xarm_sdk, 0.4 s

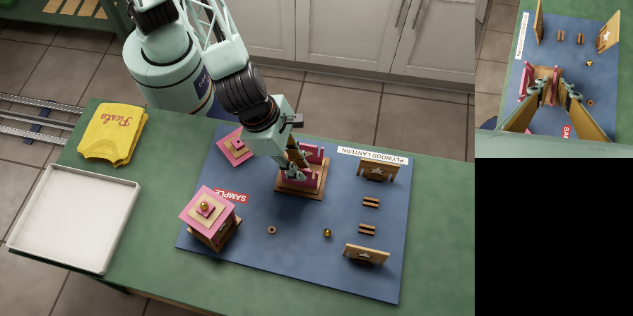R 629 -444 132, 36 0 -93, 1 -100 0, 26. Camera 733 -916 1103, -25 42 -87, 95 29 -13
arm.set_servo_cartesian([629.1, -444.2, 132.4, -180.0, -21.0, 0.8])
arm.set_gripper_position(126)

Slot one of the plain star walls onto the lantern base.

arm.set_servo_cartesian([659.1, -468.8, 179.1, -179.9, -20.5, 0.7])
